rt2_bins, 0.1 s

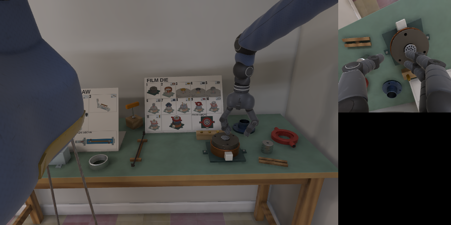R 639 -580 932, -1 0 -100, 28 96 0, 54, tips 0 -39 177, 15 37 178, -15 38 178. Base. Camera -254 -434 1410, 90 15 -41, 15 -99 -4

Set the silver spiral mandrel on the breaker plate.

0 131 110 127 128 127 140 163 128 128 128 128 128 128 128 128 128 128 128 128
